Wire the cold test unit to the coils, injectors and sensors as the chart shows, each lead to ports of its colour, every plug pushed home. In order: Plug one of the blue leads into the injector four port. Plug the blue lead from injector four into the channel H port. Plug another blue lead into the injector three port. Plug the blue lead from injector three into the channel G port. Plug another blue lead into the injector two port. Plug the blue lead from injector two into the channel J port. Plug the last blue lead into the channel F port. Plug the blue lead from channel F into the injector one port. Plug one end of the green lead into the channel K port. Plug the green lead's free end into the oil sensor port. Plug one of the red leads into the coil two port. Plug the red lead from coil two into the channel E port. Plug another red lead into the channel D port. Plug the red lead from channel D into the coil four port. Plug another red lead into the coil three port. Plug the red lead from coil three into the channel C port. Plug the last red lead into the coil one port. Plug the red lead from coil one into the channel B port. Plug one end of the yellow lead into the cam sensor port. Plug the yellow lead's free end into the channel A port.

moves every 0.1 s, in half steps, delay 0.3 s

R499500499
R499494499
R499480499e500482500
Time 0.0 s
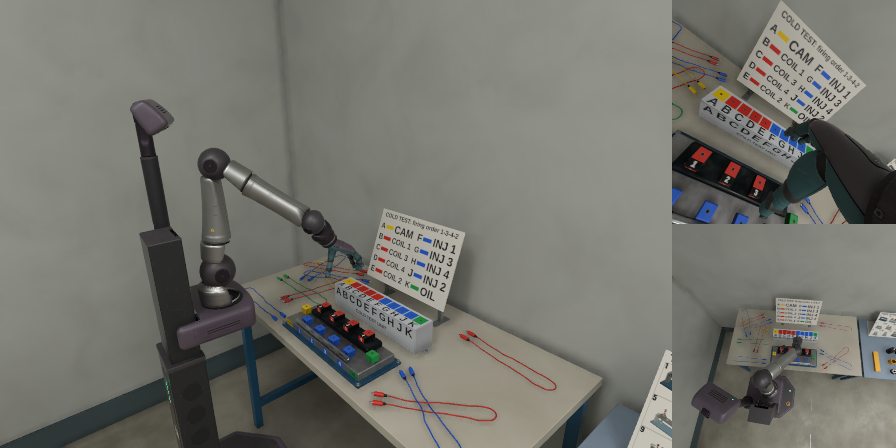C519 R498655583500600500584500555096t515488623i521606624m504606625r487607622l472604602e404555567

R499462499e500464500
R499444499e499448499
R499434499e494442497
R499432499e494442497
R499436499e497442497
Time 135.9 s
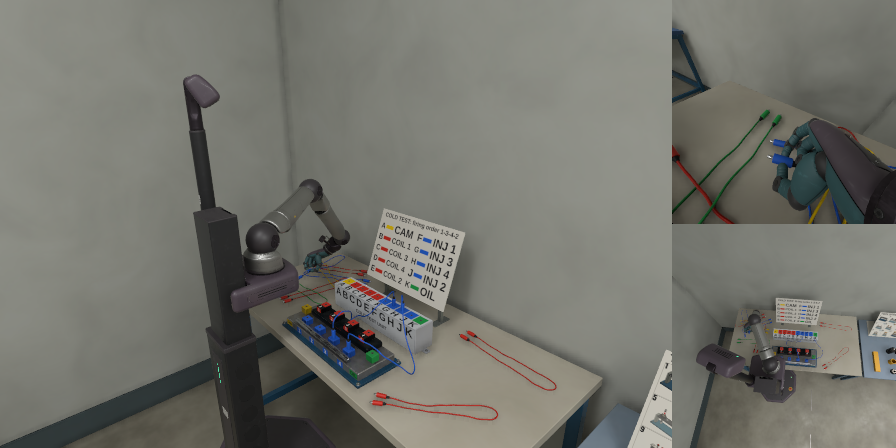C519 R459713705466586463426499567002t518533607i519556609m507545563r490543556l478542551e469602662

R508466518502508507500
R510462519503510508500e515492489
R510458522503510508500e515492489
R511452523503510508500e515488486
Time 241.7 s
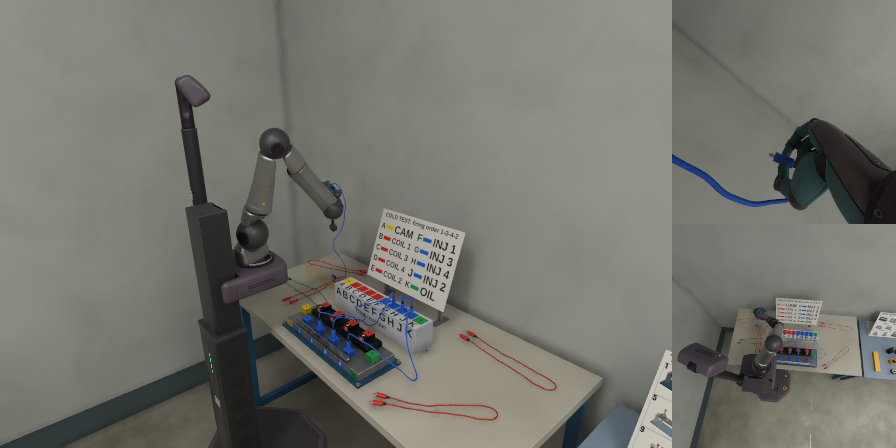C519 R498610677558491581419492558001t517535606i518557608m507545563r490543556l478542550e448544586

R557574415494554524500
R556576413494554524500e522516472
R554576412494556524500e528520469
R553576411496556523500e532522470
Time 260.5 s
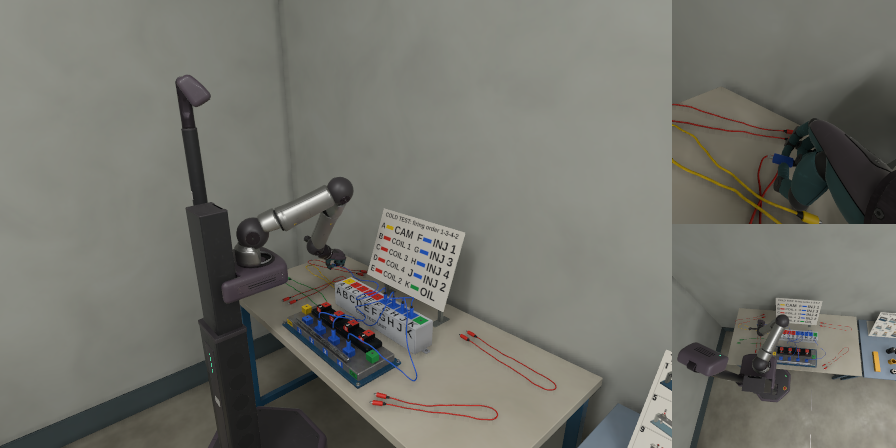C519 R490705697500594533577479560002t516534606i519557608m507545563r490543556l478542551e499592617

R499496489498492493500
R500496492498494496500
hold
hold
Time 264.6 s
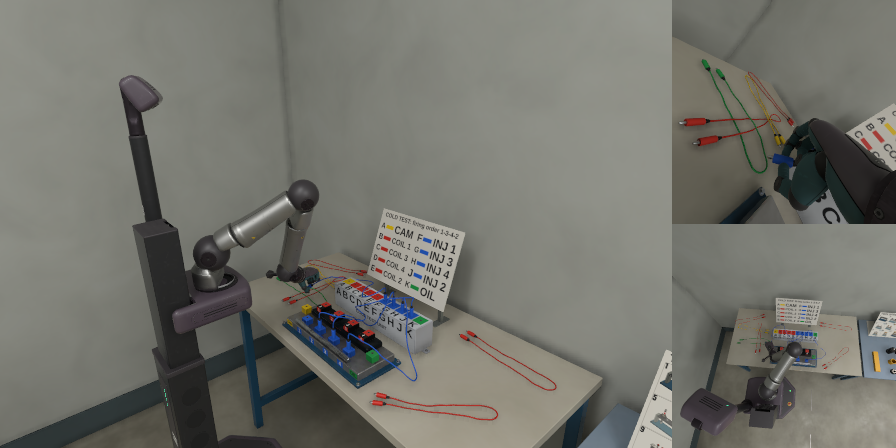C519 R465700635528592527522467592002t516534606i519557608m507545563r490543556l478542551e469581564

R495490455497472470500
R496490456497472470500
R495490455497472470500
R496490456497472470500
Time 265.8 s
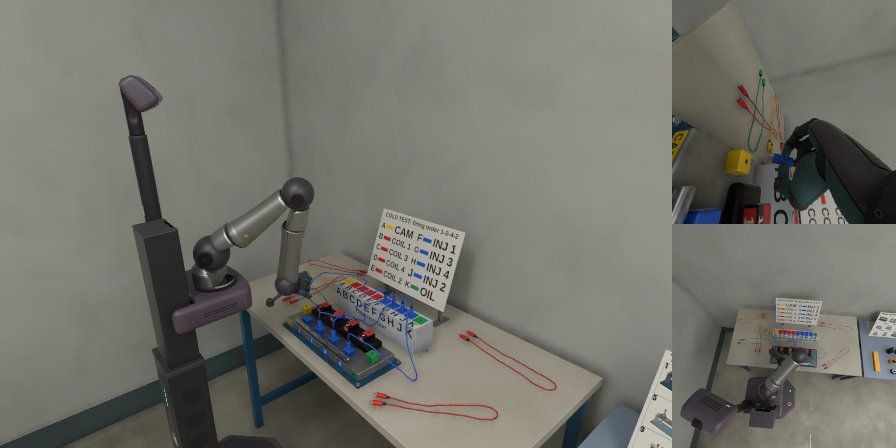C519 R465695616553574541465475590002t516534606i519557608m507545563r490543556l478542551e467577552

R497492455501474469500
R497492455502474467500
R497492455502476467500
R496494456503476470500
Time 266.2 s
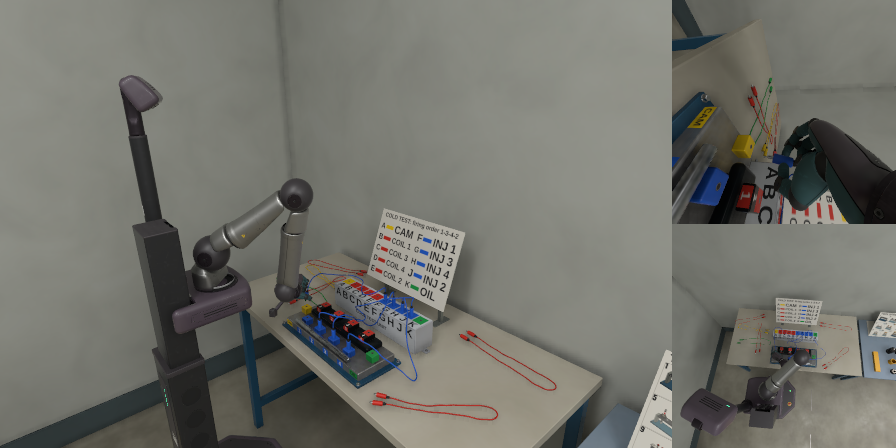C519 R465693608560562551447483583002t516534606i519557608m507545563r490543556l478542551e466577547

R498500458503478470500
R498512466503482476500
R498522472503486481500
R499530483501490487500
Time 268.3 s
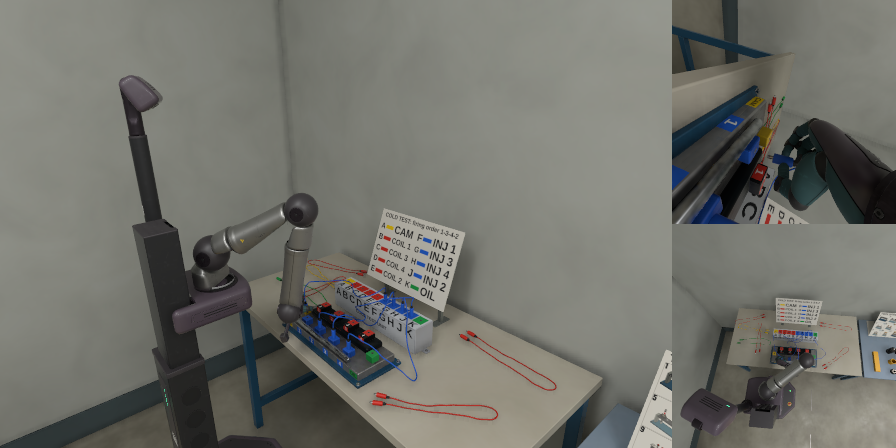C519 R465699597562543565427500569002t516534606i519557608m507545563r490543556l478542551e471588540

R499514499
R501510499502500504500
R503506497503500508500
R504506496505500510500
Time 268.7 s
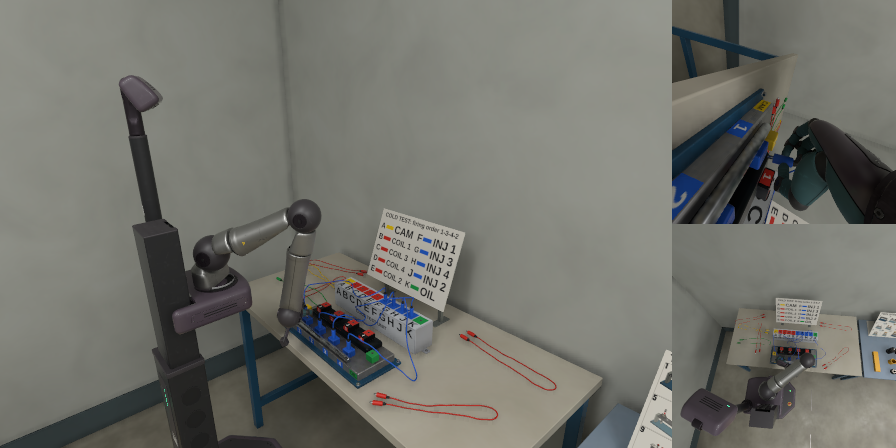C519 R464702597562543565427500569002t516534606i519557608m507545563r490543556l478542551e472591539

R503508494505500510500t501510495i502488494
R503514494506500508500t501512494i502487492
R505518494505500507500t502514492i500486491
R505520494t504515492i499484490
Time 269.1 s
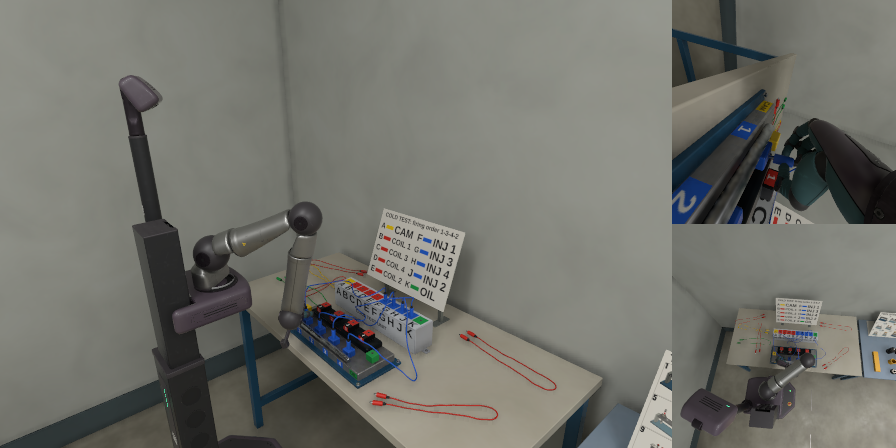C519 R465703597560545566427496569001t516534606i520557608m507545563r490543556l478542551e473593539

R504518498501500501500t506516491i503482488
Rt506517490i504481487
R503514500
hold
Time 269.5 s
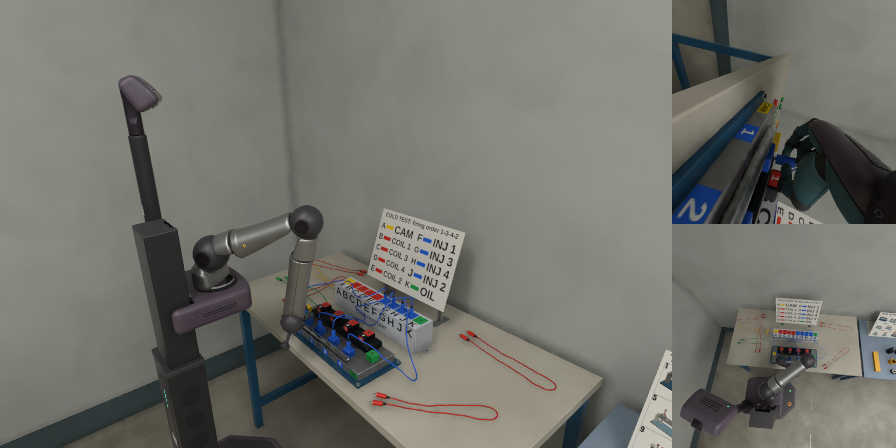C519 R465705596558545568428491568001t513535605i518557608m507545563r490543556l478542551e474595539

hold
hold
hold
hold
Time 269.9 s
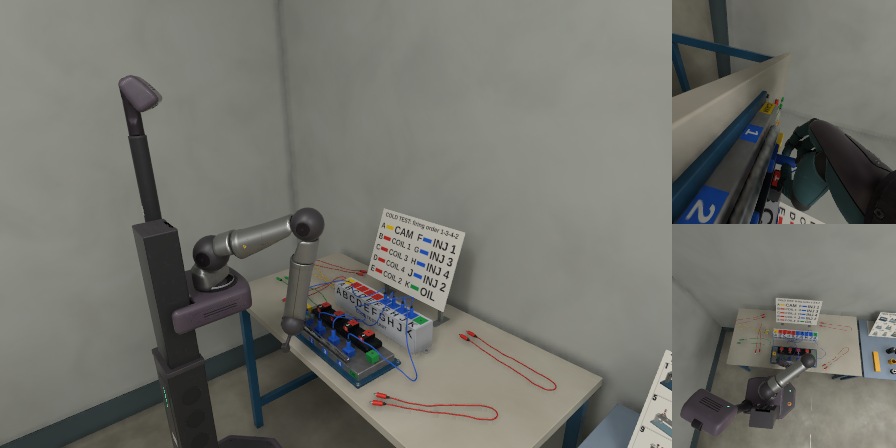C519 R465706596558545568428491568001t513535605i519557608m507545563r490543556l478542551e474597538

R499500501496500496500t504511494i502487492
R496494502492500491500t501503499i500496499
Rt500498500i500501500
Rt499496500i499503500
Rt499494499i499508499m500500501r500500501l500500501
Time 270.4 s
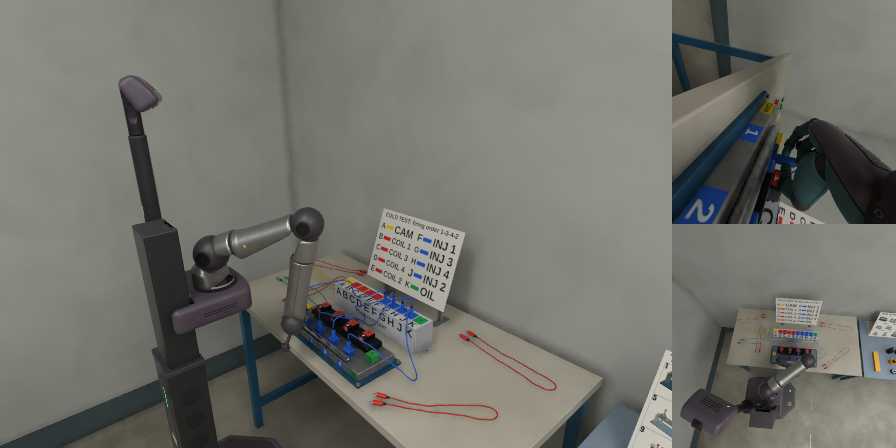C519 R465706596559545567428493569001t514535605i520557608m507545563r490543556l478542551e474596539

R497496500t501491500i498512499m500499505r500500503l500498504
R494496495t503494501i498508500m500498507r500499504l500499503
R490494491t503498501i499503500m500499507r500498506l501498505e495496488
R483488483t503501501i500499500m500500506r500499504l500500503
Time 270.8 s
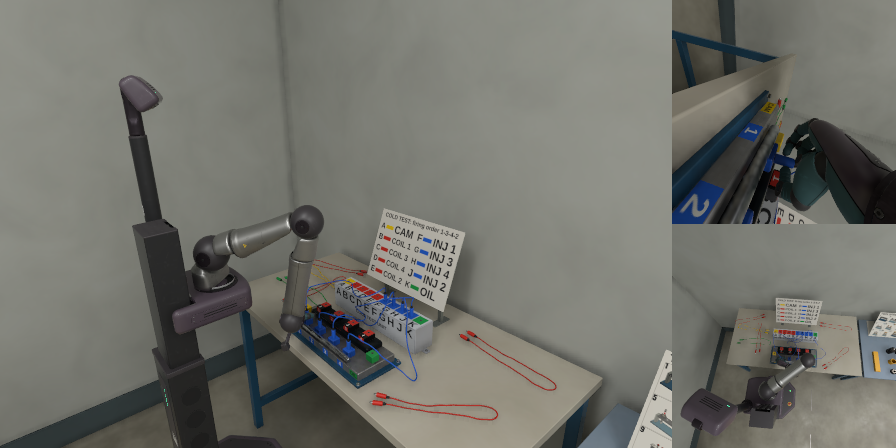C519 R465706597560545566427496569012t513528605i518566608m507544565r490542557l478541552e474595539

R476478476r500501504l500500503
R471458472497500503500t501500500r500500502l501500502
R470440471497498506500t499493500i499506500r500500502l501500501
R477420477495496514500t498486507i498517510l501500501
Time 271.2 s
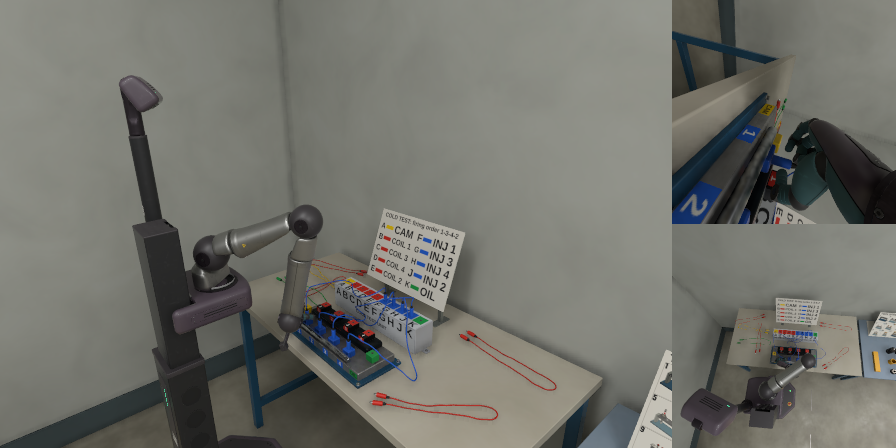C519 R463704595560545566427496569015t517526607i517568608m507543573r490541563l478540557e472593537

R485408484494494522500t498484513i498516514r500499501
R496404496490492532500t498487512r500499501l500499501
R500408506488492538500t498493507i500505504
R504418517485494543500t499498502
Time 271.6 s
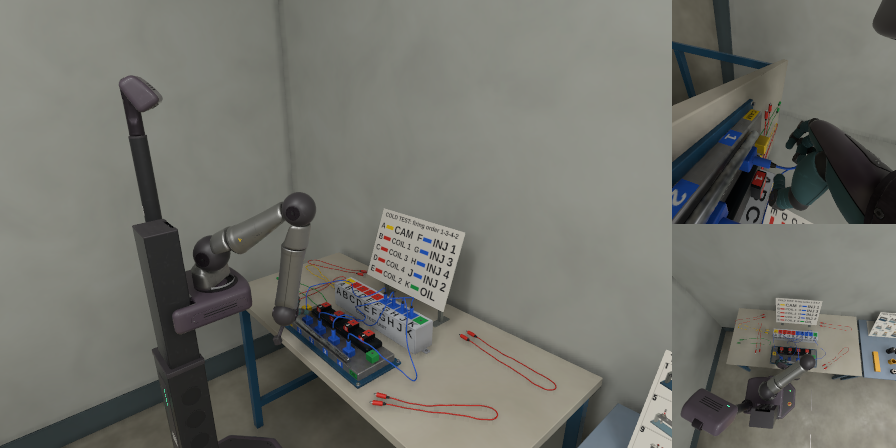C519 R459693590556550566427493568035t515513614i515584618m507543574r490541565l479540559e466579539

R504428525484496545500t500500501i500502501
R506440535483498543500t501500500
R505450545481502545500t501498500
R503464556481506545500
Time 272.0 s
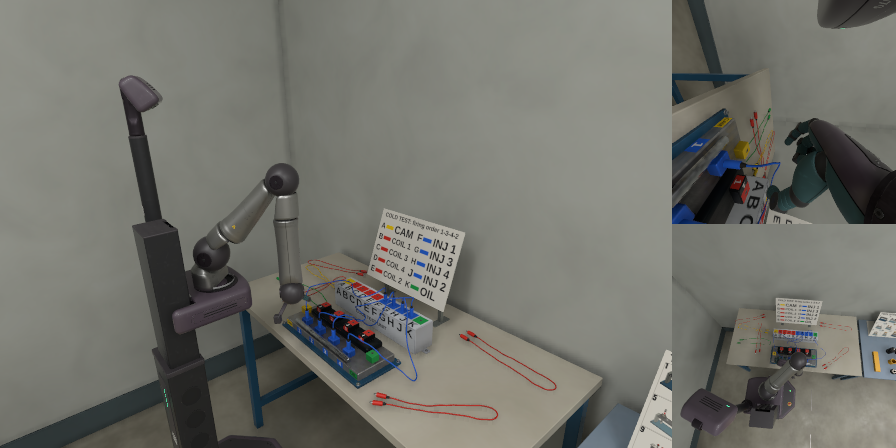C519 R459680592541566564427482566044t514507621i515588622m507543574r490540566l479539559e454562551

R502476566480510544500
R503490578480514544500
R504502586480516544500
R501512595478520542500t499500501
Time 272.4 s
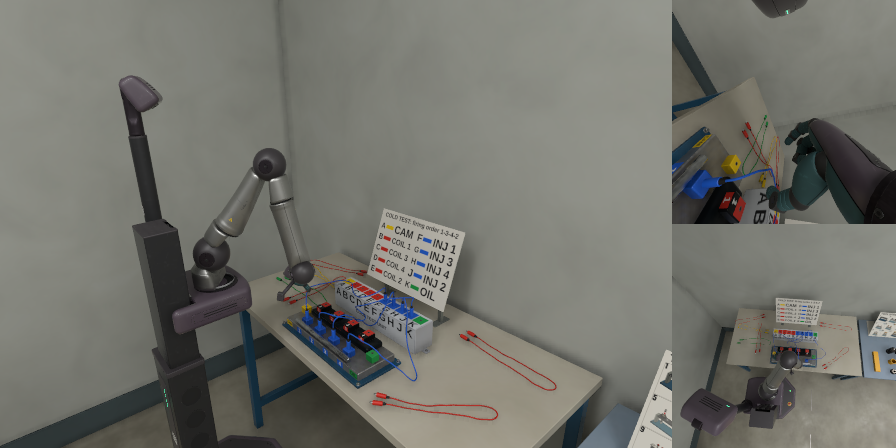C519 R459674599526578556433473569046t515505621i515589623m507543574r490540566l479539559e447555558

R500520602478522542500
R499526606480524541500
R501530610480526541500
R498534613480528538500
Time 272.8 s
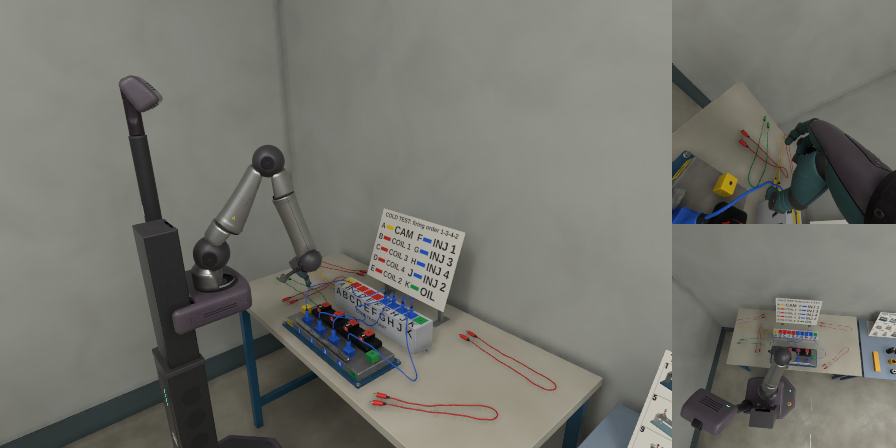C519 R459676614508590543449466579046t514505622i515589623m507543574r490540566l479539559e445555570

R498536616480528538500
R498536616481528537500
R498534616481530537500
R495532614481530534500
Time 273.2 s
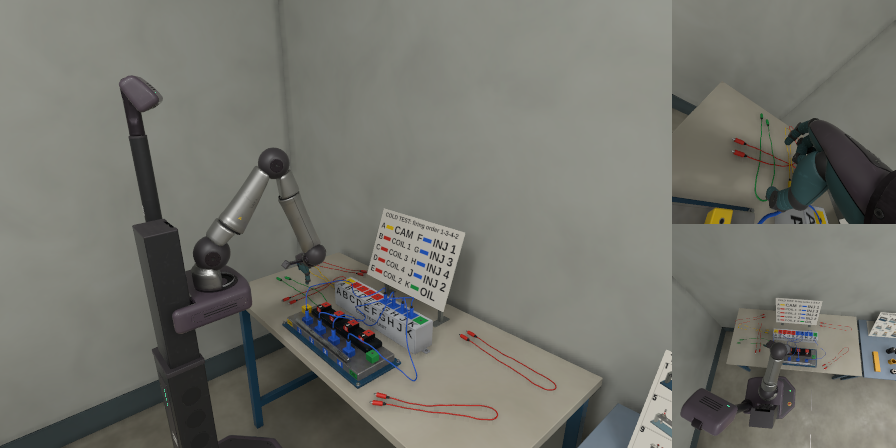C519 R459681632493594532469467589046t514505622i515589623m507543574r490540566l479539559e448559580

R495528611482530532500
R492526608483530528500
R492524602485530526500
R489522597486530525500e499530550
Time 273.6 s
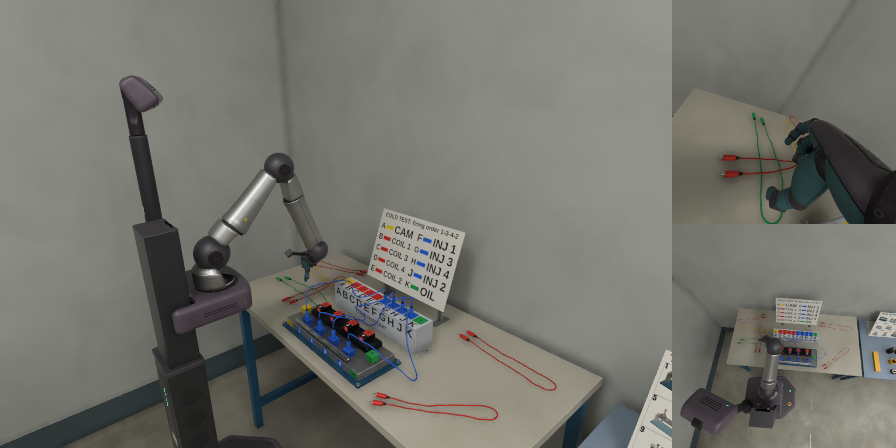C519 R458686648480595525487472595046t514505622i515589623m507543574r490540566l479539559e449564588

R487520593487530523500e497528546
R484520587487532521500e494526543
R481522582488532519500
R476524578490534518500
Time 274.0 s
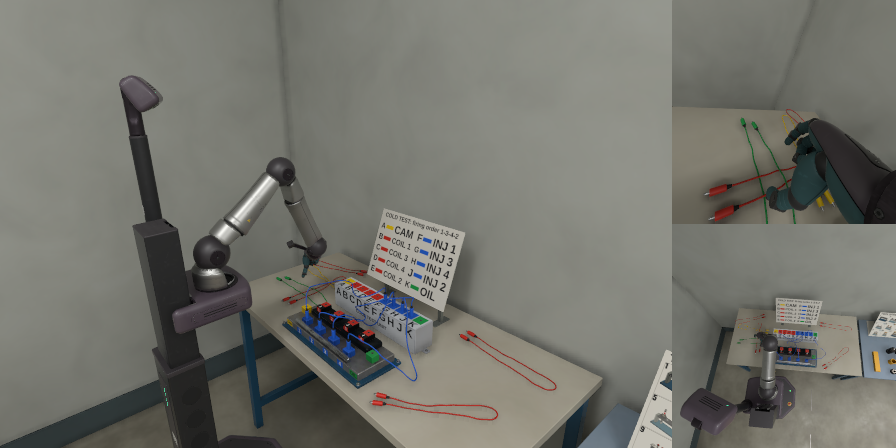C519 R456691667468592520509482598046t514505622i515589623m507543574r490540566l479539559e449570600

R473530572491534516500
R469536571492536515500
R466542569494538513500
R464548567495540512500
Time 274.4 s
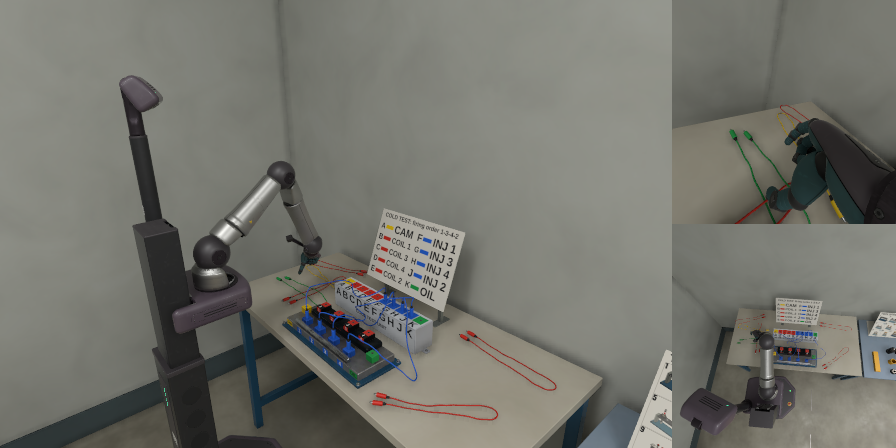C519 R453695680462590521528490595046t514505622i515589623m507543574r490540566l479539559e448575606

R461554565495540509500
R458560562495540509500
R458562559496538507500
R460558550497532506500
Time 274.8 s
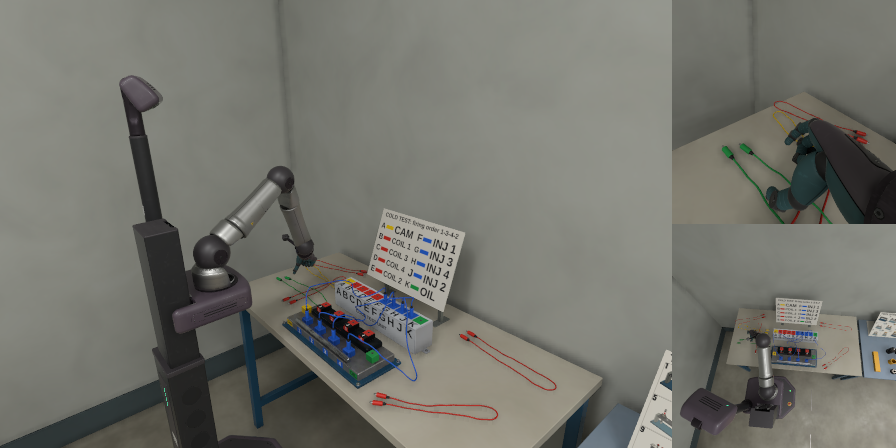C519 R448701690460588525546495589046t514505622i515589623m507543574r490540566l479539559e446579612

R467550543500524503500
R476536530
R484524518501508501500
R491512508
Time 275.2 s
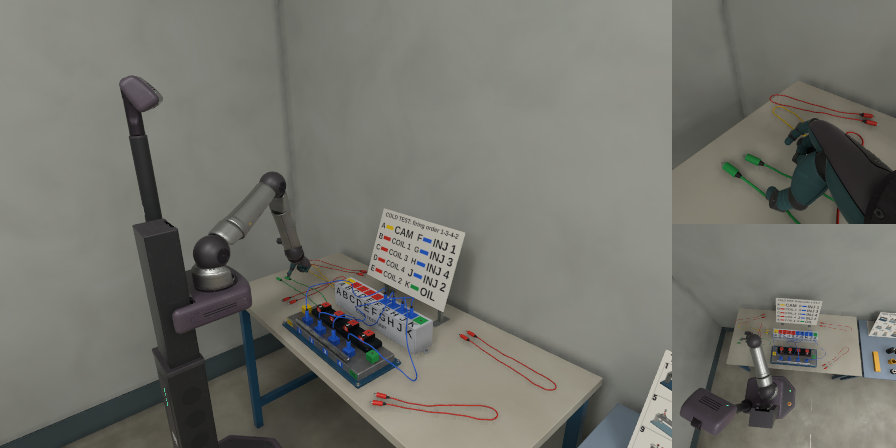C519 R441712701462587531563500577046t514505622i515589623m507543574r490540566l479539559e435588628

hold
hold
hold
hold
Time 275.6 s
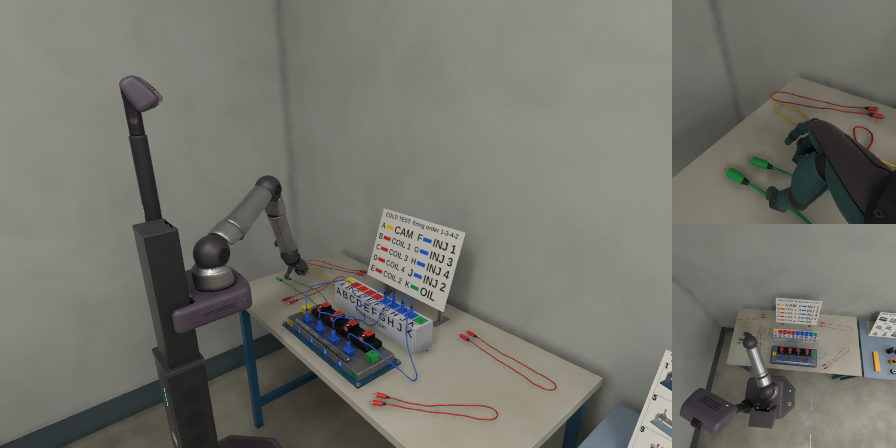C519 R439715704462586533566500575046t514505622i515589623m507543574r490540566l479539559e432591631

hold
hold
hold
R500498494
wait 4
R497498506504500496500
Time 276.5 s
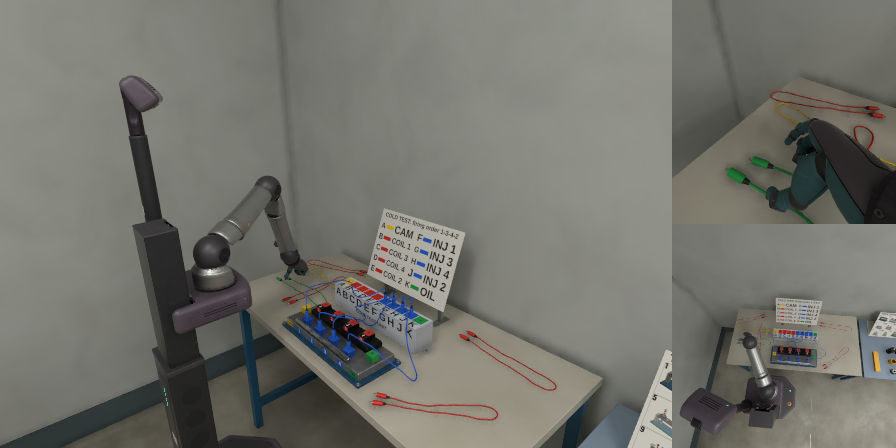C519 R439715703462586533566500575046t514505622i515589623m507543574r490540566l479539559e431591631

R494498513511500491500
R487498529520500483500e440522537
R484500539527500479500e426534544
R482504541527500476500e429544544
R485512532523500477500e441546536
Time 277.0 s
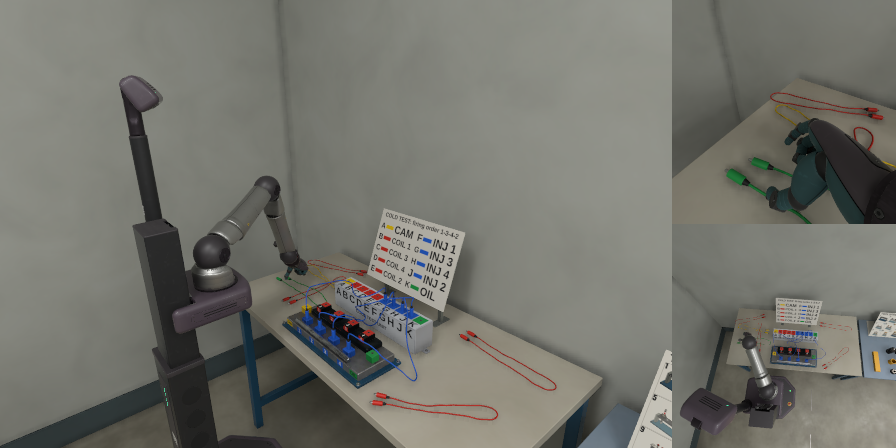C519 R439715705464586536566496575046t514505622i515589623m507543574r490540566l479539559e427592633

R488516519
R489518503
R484512491
R480506480
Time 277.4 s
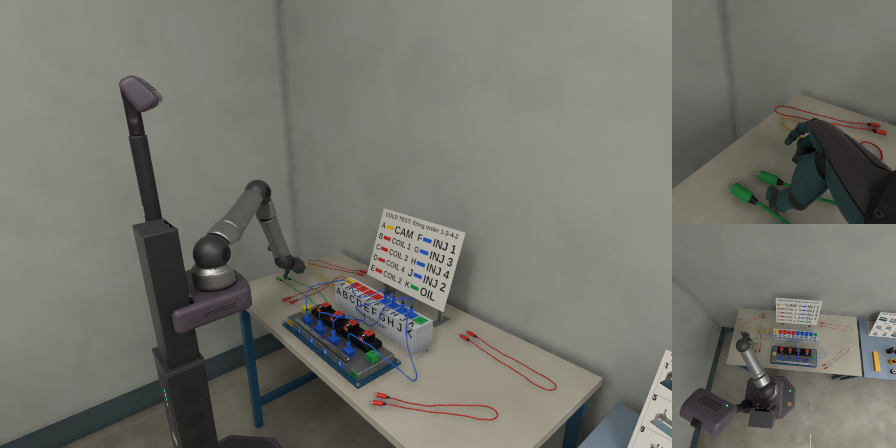C519 R436716712475585547564478574046t514505622i515589623m507543574r490540566l479539559e418599639

R476500473
R474498469
R477498472
R482498478t501502497i500496494
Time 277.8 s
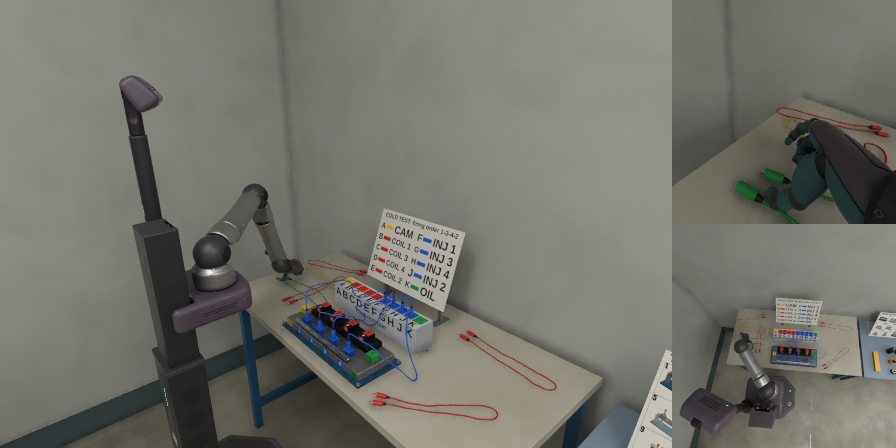C519 R434719711476584549564476573046t514505622i515589623m507543574r490540566l479539559e416600640

R494498489t502509491i501488485
R503498500t502512485i501489486
R507498507t501511488i501490492
R509500508t501508493i501491498
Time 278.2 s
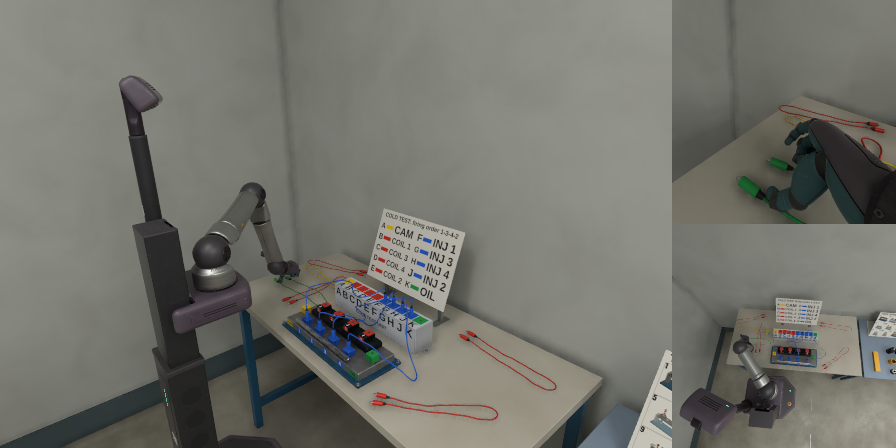C519 R431719707477584549564475573044t514506621i515587621m507543574r490540566l479539559e414599640

R507500507499500501500i501495500
R504502504496500504500i501495500
R501506501493500507500
R500508503489500509500t500501500
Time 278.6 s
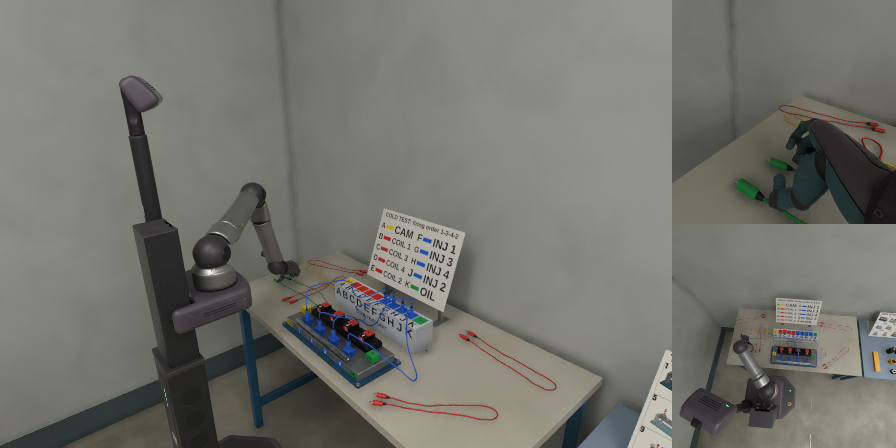C519 R432719708476584549564476573023t516520607i517572608m507543574r490540566l479539559e415599640

R499510504488500511500t500504500
R499512504485500514500
R500514503484500515500t500499500i500499500
R500516506484500515500t500502499i500496498m500500499r500500499l500500499
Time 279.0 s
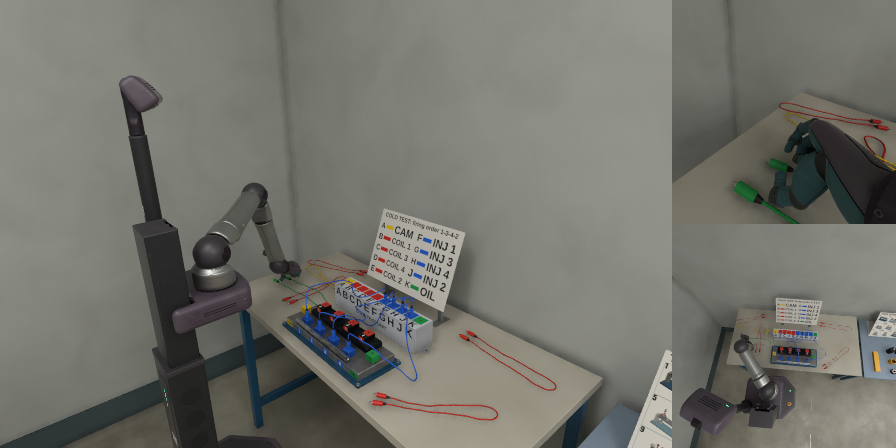C519 R432720708474585546564480574017t517523606i518567608m507543574r490540566l479539559e417599640

R500518503485500514500t500501500i500499500m499500500r499500500l501500500
R500518503487500512500t500504499i500497499m500500499r500500499l500500499
R500516500491500508500t501501501i500502501m500500501r500500501l500500501
R500510500
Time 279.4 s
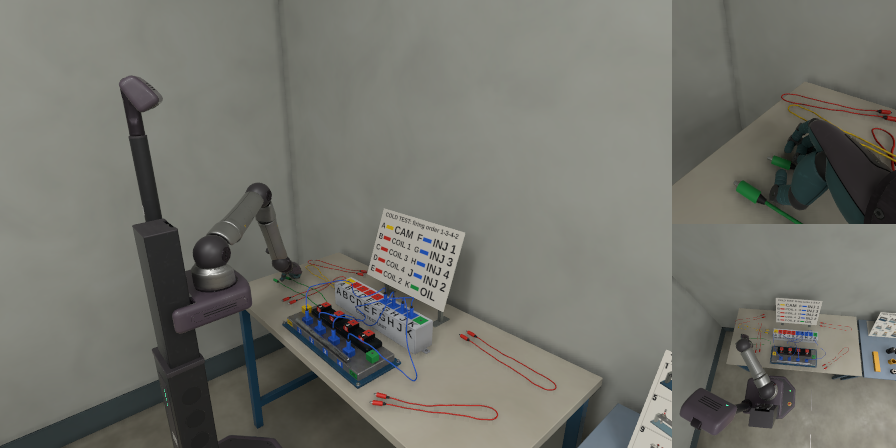C519 R432723710466586538566493575013t517526606i518564607m507543573r490540565l478539559e422600638

R500506497
hold
hold
R499500499t500505500i500495500
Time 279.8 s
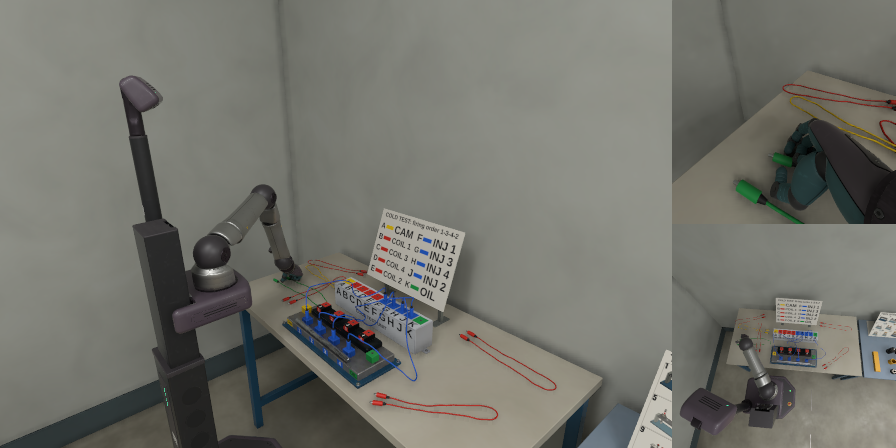C519 R431725710463587533566500575012t518528607i518566607m506543574r490540566l478539560e425601638

hold
Ri501495500
Rt500502500i501495500
Ri501495500
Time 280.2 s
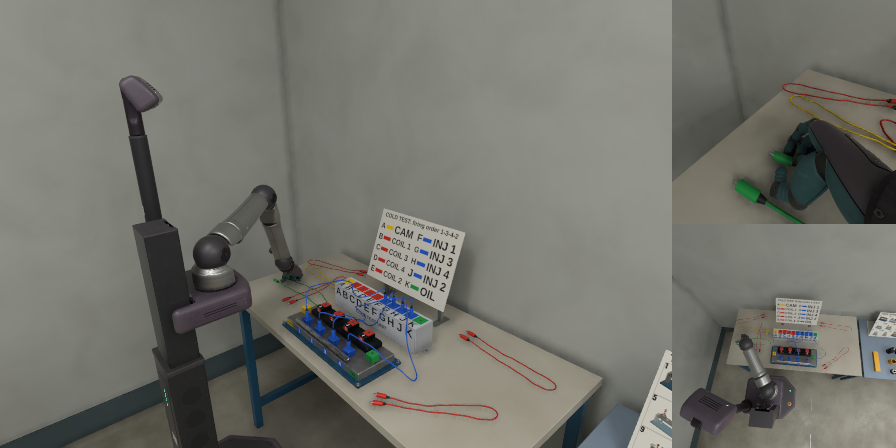C519 R432726710463587533566500575009t518530607i518564608m506543574r490540566l478539560e425601638

Rt500502500i499500500
Rt500502498i500497498
R500500497t501510495i502489494m500500498r500500497l501501498
Rt502516491i504483490m500500497
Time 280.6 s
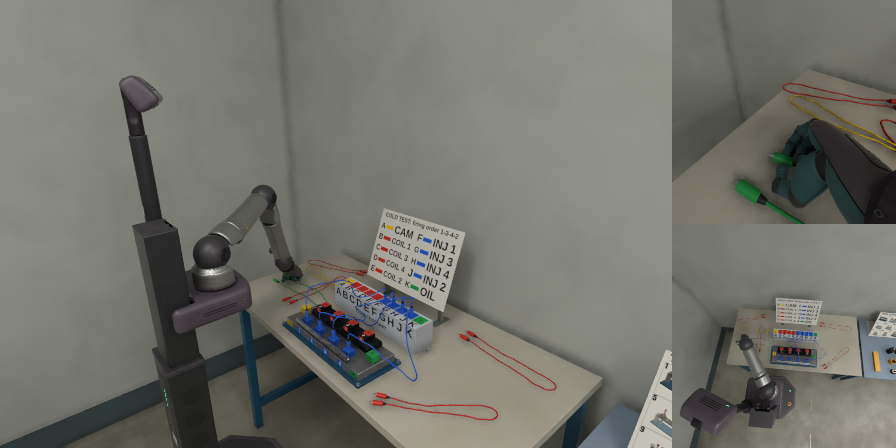C519 R431726710463587533566500575003t518532607i519559608m506543574r490540566l478539560e425601638

Rt502518490i504483489m500500497r500500497l501500497
R500496497t502514493i503486493m500500497r500500497l501500497
R500490497t501510496i502491496m500500497r500500497
R500482497t500508497i501492497m500500497r500500497l500500498
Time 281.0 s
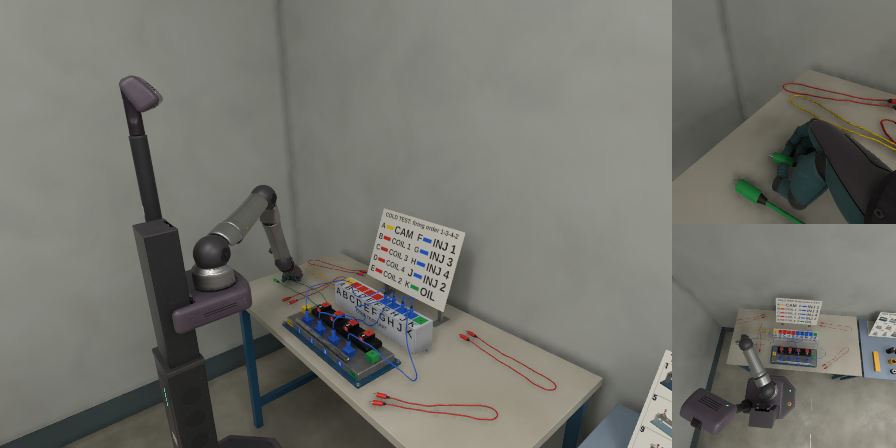C519 R431726710462587533566500575001t518534606i519557607m507543571r490540564l479540558e425601638

R500470497m500500497r500500497l500500498e493478496
R499458499t501508496i502491495m500500497l500500498
R499450499m500500497r500501497l500501498
R500452497
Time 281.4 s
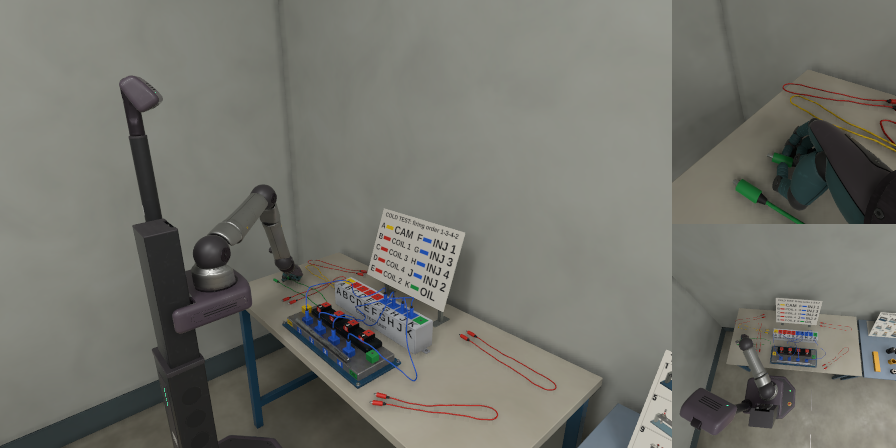C519 R431724710462587533566500575001t517534607i518557608m507543567r490540560l479540555e425600637

R501458499m500501498l500501498
R500472497r499501499
R500484497
hold
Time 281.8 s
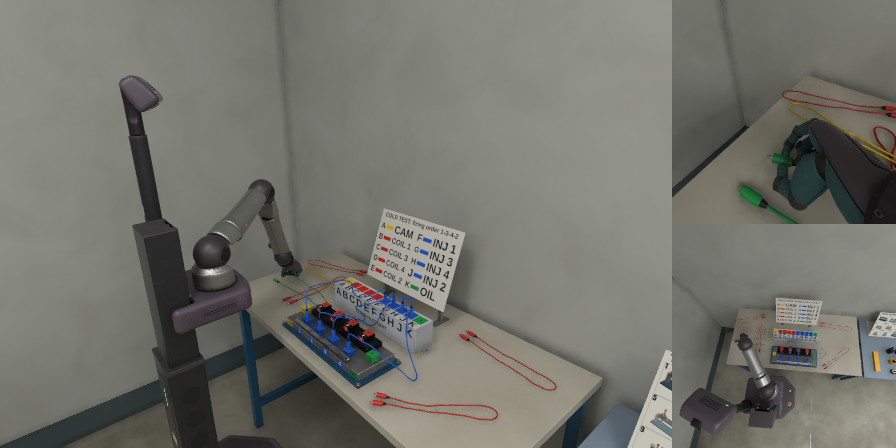C519 R431717710463587533566500575001t517534606i520557608m507543564r490541557l479541552e424593635

Rm500501500r500502499l500501500
hold
hold
R500496497
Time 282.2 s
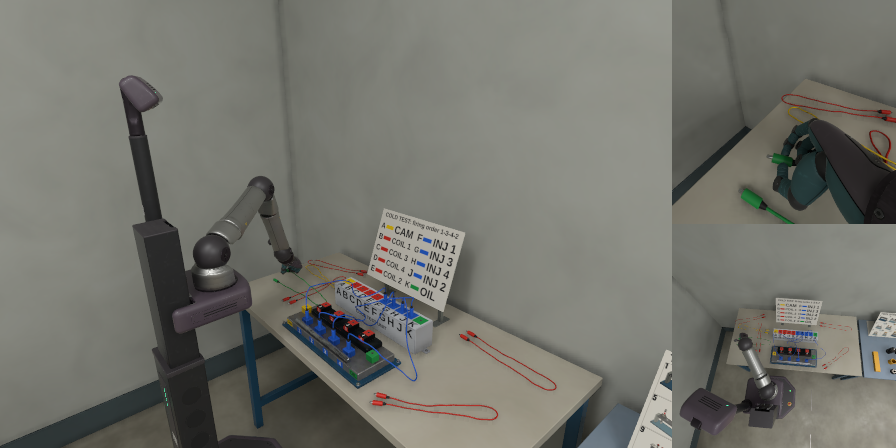C519 R431715710463587533566500575002t517534606i520557608m507545563r490542556l478542551e424592635

R501492496
R502488491501498499500
R502486489501496499500
R502482486503496497500
R505478483504494498500
R506474481505494497500
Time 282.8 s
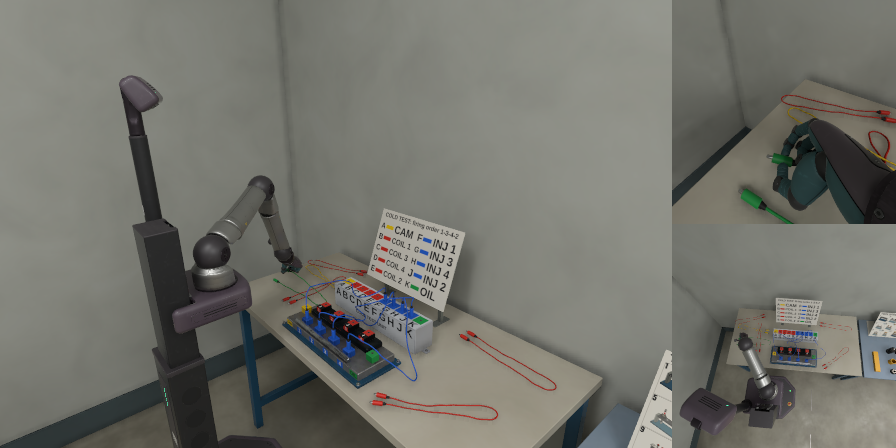C519 R432714710463587533566500575002t517534606i520557608m507545563r490543556l478542551e424591634

R509470478505492497500
R509466475507492495500
R510462471507490495500
R510456468508490494500
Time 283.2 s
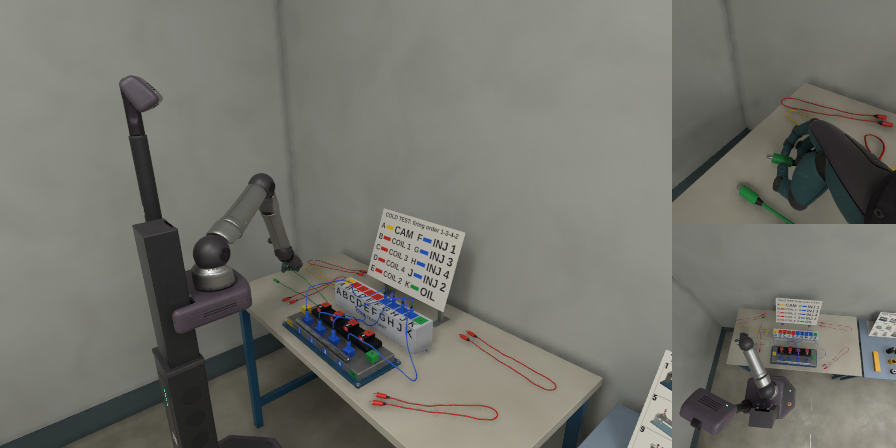C519 R433711707463586534563497577002t517534606i520557608m507545563r490543556l478542551e426588632

R512454465508488494500t503508496
R512448462510488495500
R515444459510486495500e518460462
R516440455511486494500e515456459
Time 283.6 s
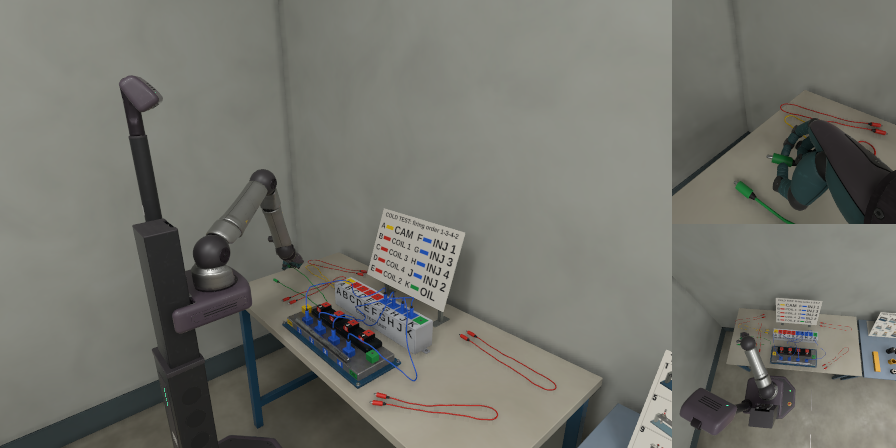C519 R434705703464586535559492580002t518534606i520557608m507545563r490543556l478542551e429582628

R517438454512484492500
R517436454512484492500
R519436452512484492500
R517434451512484492500
